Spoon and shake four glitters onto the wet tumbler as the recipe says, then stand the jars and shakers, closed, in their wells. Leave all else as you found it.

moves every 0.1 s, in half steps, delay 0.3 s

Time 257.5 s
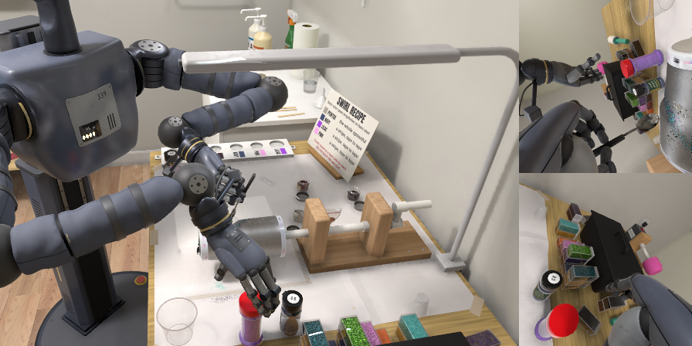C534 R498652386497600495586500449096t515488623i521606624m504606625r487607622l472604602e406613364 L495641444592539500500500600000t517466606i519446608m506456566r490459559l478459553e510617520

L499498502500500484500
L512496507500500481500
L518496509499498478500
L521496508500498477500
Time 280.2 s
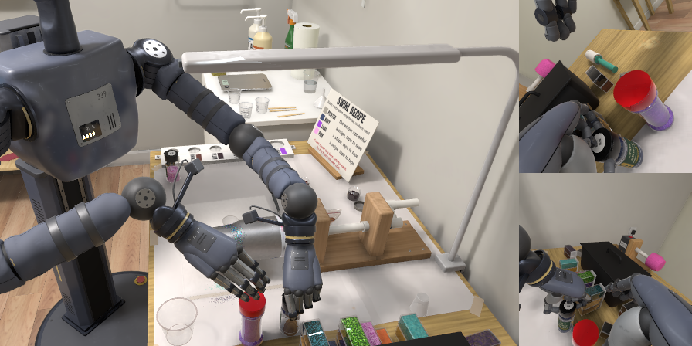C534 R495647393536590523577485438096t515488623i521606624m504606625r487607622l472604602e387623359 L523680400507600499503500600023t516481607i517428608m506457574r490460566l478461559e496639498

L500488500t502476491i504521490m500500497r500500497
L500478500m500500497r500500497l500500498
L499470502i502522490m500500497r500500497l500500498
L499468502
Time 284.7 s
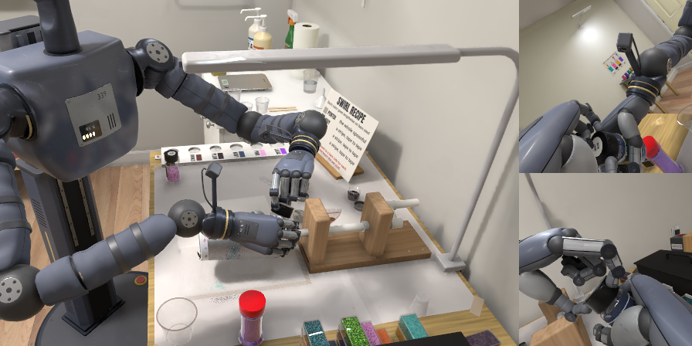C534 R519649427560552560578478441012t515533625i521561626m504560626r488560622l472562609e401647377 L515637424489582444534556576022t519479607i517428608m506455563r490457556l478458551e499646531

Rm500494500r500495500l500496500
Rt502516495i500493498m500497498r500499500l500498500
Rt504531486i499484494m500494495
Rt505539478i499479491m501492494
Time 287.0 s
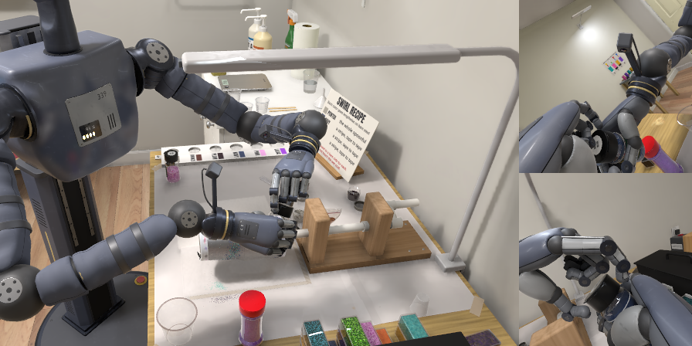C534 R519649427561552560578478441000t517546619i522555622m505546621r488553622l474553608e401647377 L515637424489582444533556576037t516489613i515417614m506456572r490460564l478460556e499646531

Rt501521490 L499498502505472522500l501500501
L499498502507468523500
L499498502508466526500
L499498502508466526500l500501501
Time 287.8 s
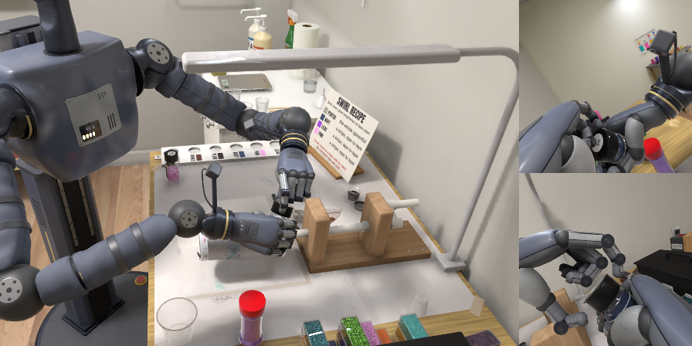C534 R519649427561552560578478441000t517546619i522555622m505546621r488553622l474553608e401647377 L515637425485583446484551584037t515489613i515417614m506456574r490460566l478460559e498647537

L499498502507470523500
Rt500520490 L500498500504478516500
L500498500503484511500
hold
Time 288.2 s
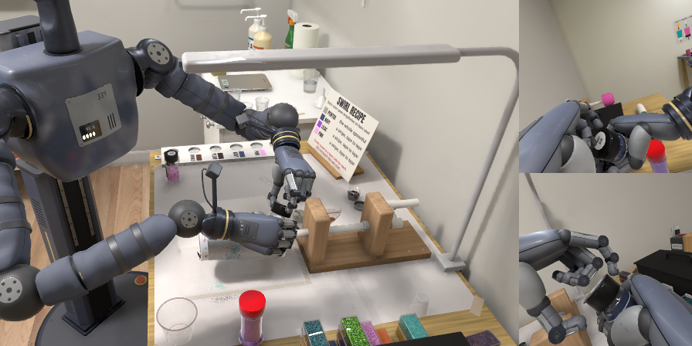C534 R519649427561552560578478441000t517546619i522555622m505546621r488553622l474553608e401647377 L515636425483583447457542579037t515489613i515417614m506456574r490460566l479461559e497648537

hold
L500500500500500500500
hold
Rt500519491l500498499
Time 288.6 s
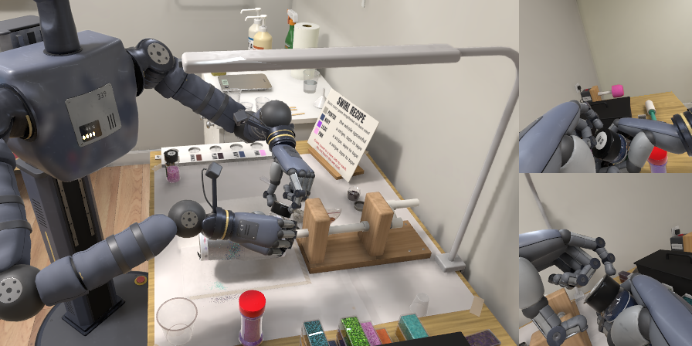C534 R519649427561552560578478441000t517546619i522555622m505546621r488553622l474553608e401647377 L515636425483583446446538575037t515489613i515417614m506456574r490460566l479461560e497648536

L499502497501502503500
L500504496503504507500
L502506492505506508500
L504506490505508510500
L502504492504508509500
L501502494503506507500
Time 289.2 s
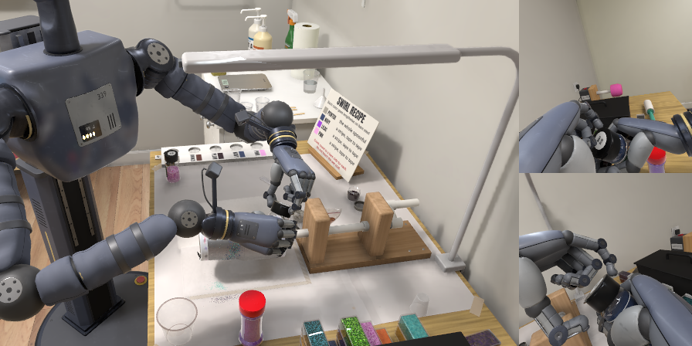C534 R519649427561552560578478441000t517546619i522555622m505546621r488553622l474552607e401647377 L515637424478583449447534577037t515489613i515417614m506456574r490460566l479461560e497648535

L499502497
hold
hold
Lt501496495i501504494
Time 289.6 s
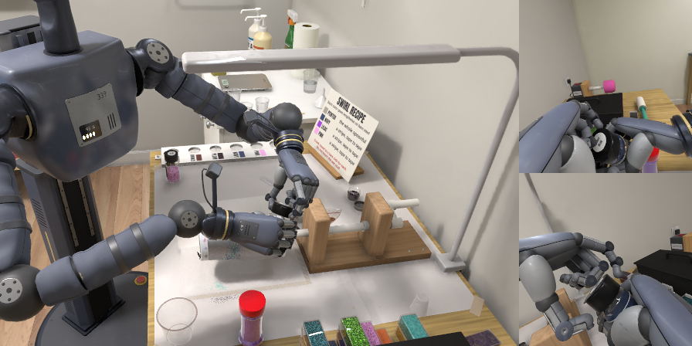C534 R520649427561552560578478441000t517546619i522555622m505546621r488553622l474552607e401647377 L515637423471583452448529581037t515489613i515417614m506456574r490460566l479461560e498646532

Lt502488494i502512494
Lt502489495i502511496
Lt501490498i501509499
Lt500496498i501502498m500500499r500500499l500500499
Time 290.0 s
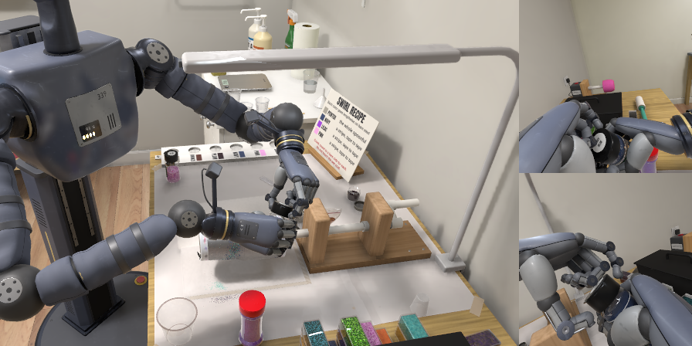C534 R519649427561552560578478441000t517546619i522555622m505546621r488553622l474552607e401647377 L515638423472583452448529580029t516484609i516423609m506456574r490460566l479461560e498646532

Lt500488496i502510494m500500497r500500497l500500497
Lt501480493i503518491
Lm500500497r500500497l501500497
Lt502477491i504521491m500500497r500500497
L502498501502502501500m500500497r500500497l501499498
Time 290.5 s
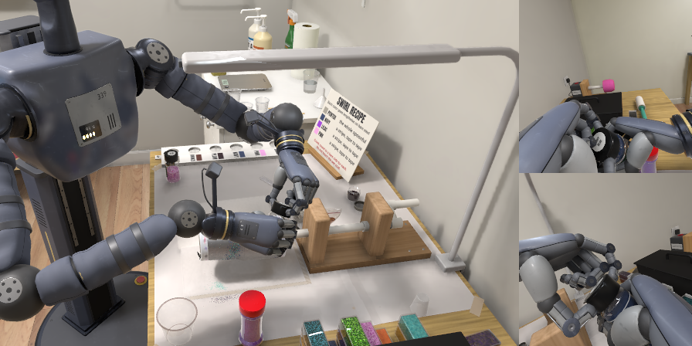C534 R520649427561552560578478441000t517546619i522555622m505546621r488553622l474552607e401647377 L515638423472583452448529580023t517479607i517427607m506456571r490460564l479460557e498646533

L502496501505502503500m500500497r500500497l500500498
Rt500519492i498484493l500498500 L502496501510506504500m500500497r500500497l500500498
L502494501513508506500
Rt500520491i500483492 L502494501515510507500m500500497r500499498l500499498
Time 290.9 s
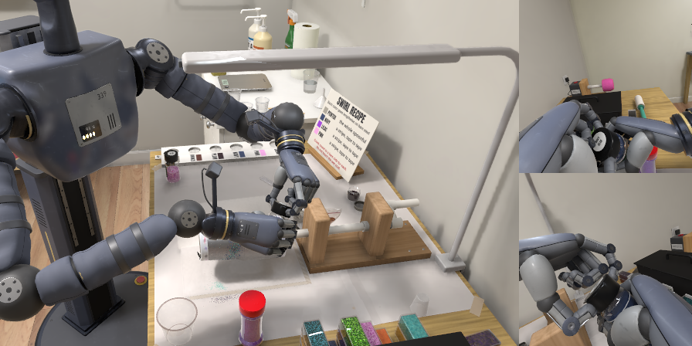C534 R520649427560552560578478441000t517546619i522555622m505546621r488553622l474552607e401647377 L515638423470583454449527582022t517479608i518427607m506456568r490460560l479460554e499646532

Ri503482491m500498499 L502492501516510508500
Rt500522489i503481491l499504502 L502492501516510508500
L501492503517512506500m500499498r500499499l500499499
L502492504519512507500
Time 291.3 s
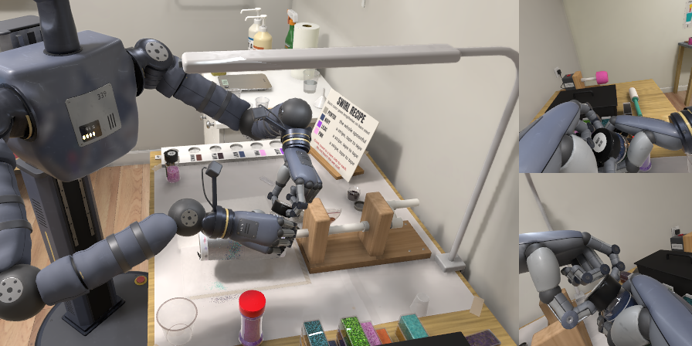C534 R519648428561552560577479440000t516545620i518555622m505546621r488553622l473550607e401647377 L515637423464586465453516587022t517479608i518428607m506456564r490460558l478459552e502641528

L502490504520512510500
Rt498522489 L501492505520512510500t501476488i503520492r499499499
R500506493497498498500 L501492505519510507500
L500492504516510505500
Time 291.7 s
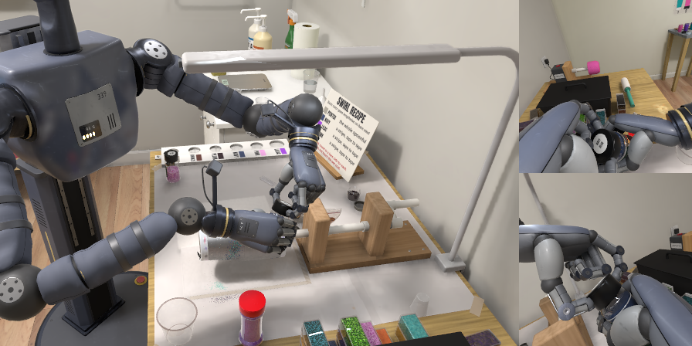C534 R519648428561552560577479440000t517545620i518555622m505545621r488553622l472554609e401648378 L515636424457588478459503591023t518480610i517427606m506455562r490459557l478458551e504636522

L500492504511508505500
Rt498523489i502481491m500498499l501499500 L501494503
L501496503
hold
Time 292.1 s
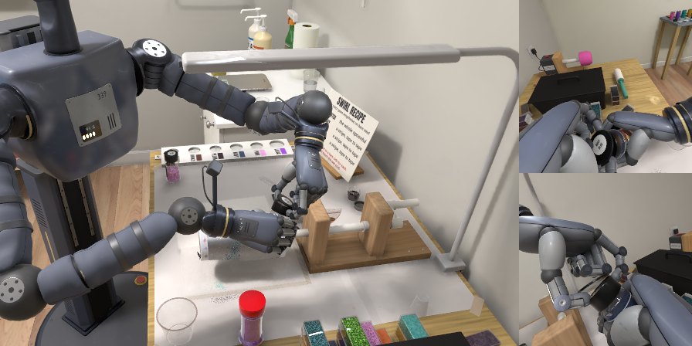C534 R519648428561552560577479440000t516545620i518555622m505545621r488553622l472554609e401648378 L515636424453588488464494593023t518478609i517426607m506455562r490458556l478458551e506632519

Rt498522490i500482492l499499500
Lt500480490r500499500
Rt499523489i500483492 L499498502500500500500t501495504i501511501m500501503r500500501l500501501
Ri502482491 L499498502497498498500t499519520i498491515m500500505r500501503l501502505
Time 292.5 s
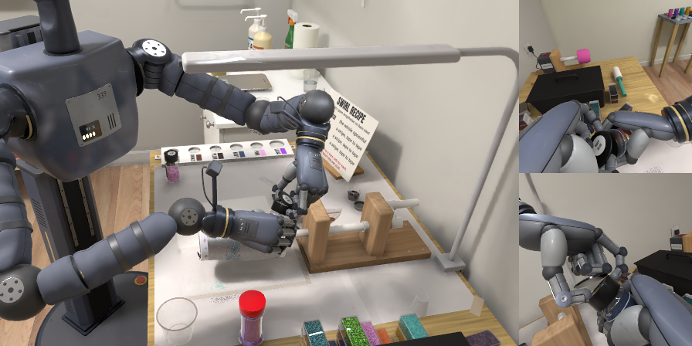C534 R519649428561552560577478441000t515544620i519554622m505545621r488553622l472554609e401648378 L516635424453587489464493593002t518462601i518434606m506455562r490458556l478458551e506631518

L501496503492494498500t497534521i497479517m500501510r500502508
Ri499484493 L503496499489492495500t496531513i497475512m500499507r500501505l501501506
Ri500484492 L507494497485492493500t498522504m500500506
Ri498487494l501499499 L508490495482490491500t499509501r500500502l500501502
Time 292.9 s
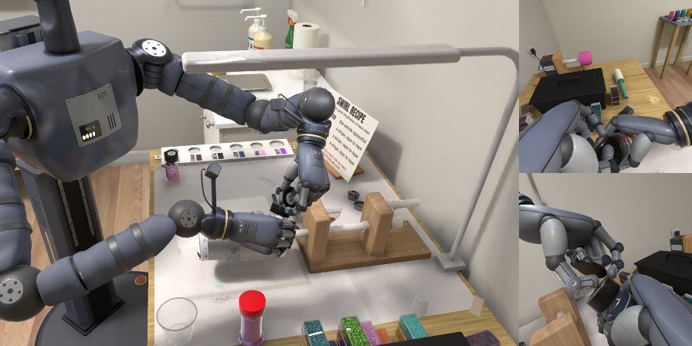C534 R519649427561552560577477441000t515545620i520553622m505545621r488553622l472554609e400648378 L516634424455588484462497592029t517483621i516421622m506456570r490460562l479460556e506631519

Ri496491496l500498499 L509484496477486491500t500503501i500499500m500501502l500500502
Ri498488495l500497499 L512482496476484490500i500501500r500500502
Ri498486494 L519476493474486489500r500500502
L522472487476488490500
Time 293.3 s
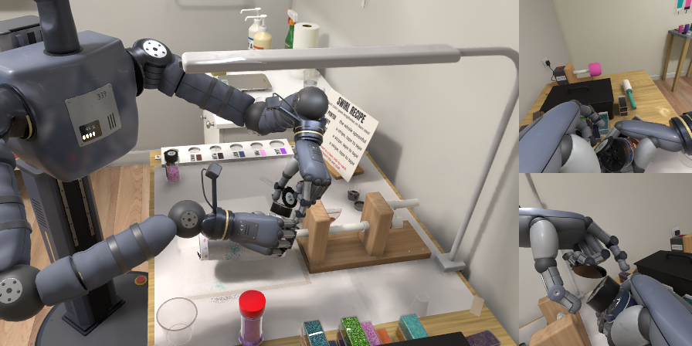C534 R520649427561552560578478441000t515545620i522553622m505545621r488553622l473554609e401647377 L518632423461587470455511589048t515496623i515410624m506456574r490460564l478461559e505635523

L523472481485490493500
L525472475492494498500
L526474473
L524476477
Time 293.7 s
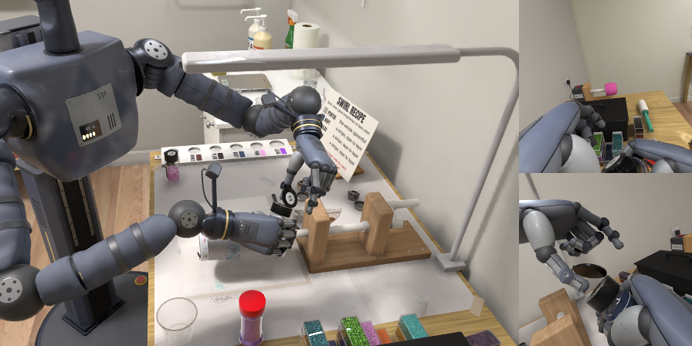C534 R520649427561552560578478441000t515545620i522554622m505545621r488553622l473553608e401647377 L524625419471583452448529581048t515496624i515410624m506456575r490460566l478461560e503638525

L517476492
L512474507
Rt500522490l501497499 L507472523
L503472530
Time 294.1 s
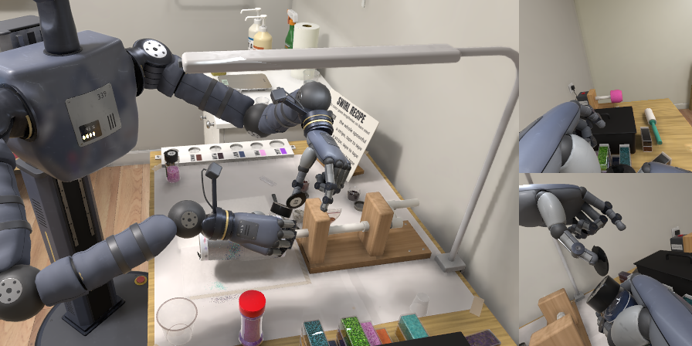C534 R520649427561552560578478441000t515545620i522553622m505545621r488553622l473553608e401647377 L528620415472583451448529580048t515496624i515410624m506456575r490460566l478461560e505633519

L500480526
L500486516
L500494507
hold
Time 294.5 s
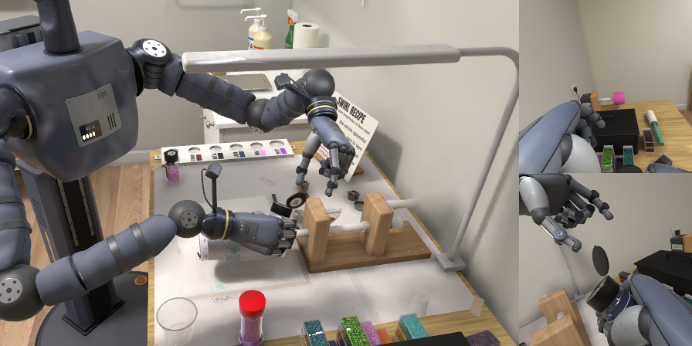C534 R519649427561552560578478441000t516545620i522553622m505545621r488553622l474552608e401647377 L530615420472582451448530580048t515496624i515410624m506456575r490460566l478461560e506631522

hold
R500500504495498497500 L499500502
R501504510487496494500 L496498502499500497500
R502508515477496488500 L495496504498498496500
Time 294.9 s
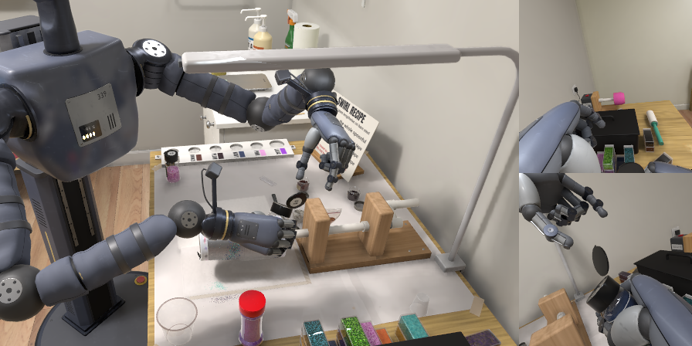C534 R520649427561552560578478441000t516545620i522553622m505545621r488553622l474552608e401647377 L530614421472582451448530580048t515496624i515410624m506456575r490460566l478461560e506631523

R502508520468494483500 L494496506498496496500
R502510524465492481500 L493498507499496495500
R503510525461490479500 L493496507499496495500
R504512524460492480500t501522490i498487495l500497499e503512514 L491496506498496496500
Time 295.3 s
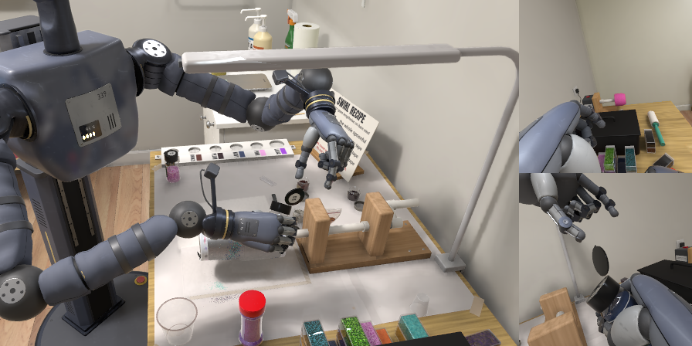C534 R520650430563556553577462449000t516545620i522553622m505545621r488553622l474552608e401650379 L529614422474583450447532579048t515496624i515410624m506456575r490460566l478461560e506632524

R504514524460492480500e503512514 L493496507498496496500
R503514525463492480500e502514515 L493496507499498495500
R503510523467492482500e501516517 L494496506499498495500
R502506515475494487500e502512513 L495498504498498496500
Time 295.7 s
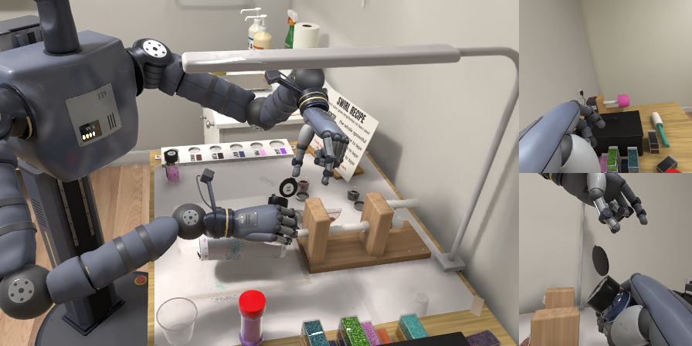C534 R521654435570560539571436472000t516545620i523554622m505545621r488553622l474552608e402653382 L527613424480583448446535577048t515496624i515410624m506456575r490460566l478461560e506633527

R501506510485496491500e500508507 L496498502499498497500
R501502505491498495500e500504504
hold
hold
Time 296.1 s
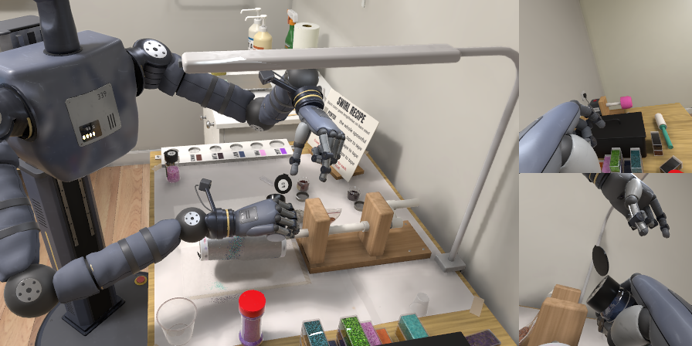C534 R522655438574559532566426486000t516545620i523554622m505545621r488553622l474552608e402655385 L527612424482583447446537576048t515496624i515410624m506456575r490460566l478461560e506633528

hold
R499500497487500499500
R499500495469500500500
R499500490446500500500
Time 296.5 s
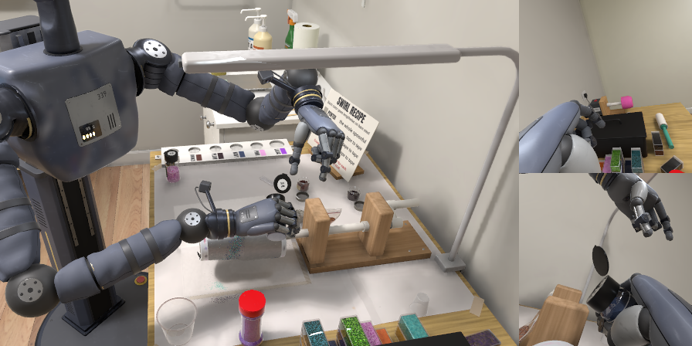C534 R522655438574559531565425487000t516545620i523554622m505545621r488553622l474552608e402656386 L527612424483583447446537576048t515496624i515410624m506456575r490460566l478461560e506633528

R500502488427500497500t502522490i497486494l501497499
R497506486422500497500e531430465
R492506486428500498500
R484502488449500499500i499484493
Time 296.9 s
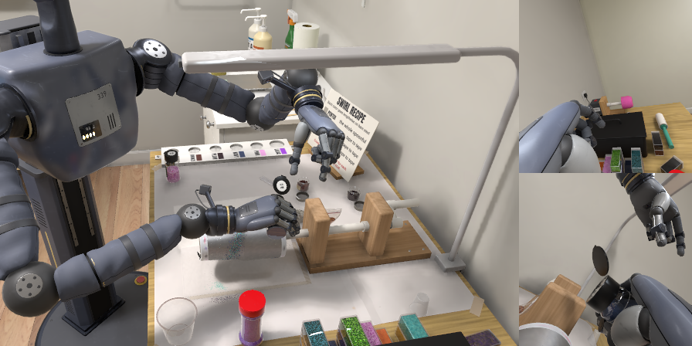C534 R522656435575566507564425516000t516545620i522554622m505545621r488553622l474551607e406646380 L527612424483583447446537576048t515496624i515410624m506456575r490460566l478461560e506633528

R477502491472500499500
R472502492488500500500
R468500495
R466502494
